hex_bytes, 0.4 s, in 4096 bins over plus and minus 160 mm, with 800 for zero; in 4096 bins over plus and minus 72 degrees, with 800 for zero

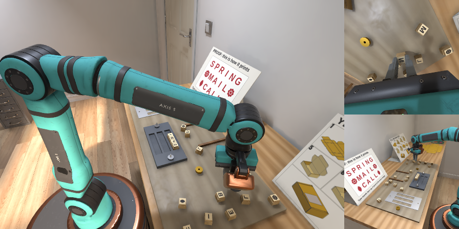R 174 521 368, 0 100 0, 99 0 -16, 19. Camera 1419, -1 58 81, 100 2 0

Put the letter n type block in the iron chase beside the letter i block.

B5F4A37A18057FD721E15
